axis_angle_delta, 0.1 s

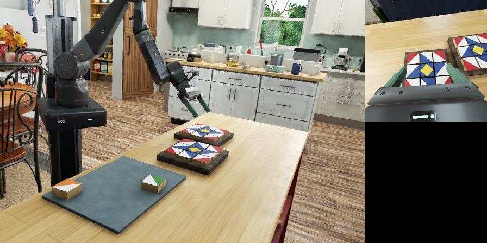R 456 453 117, 64 32 -70, 45 -89 0, 106. Base. Camera 1415 -279 422, -80 53 -28, 53 84 8

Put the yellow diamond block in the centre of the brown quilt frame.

position: -3.6 -1.8 3.8; rotation: -0.21 -0.40 -0.89 0.1; gripper: 11.0
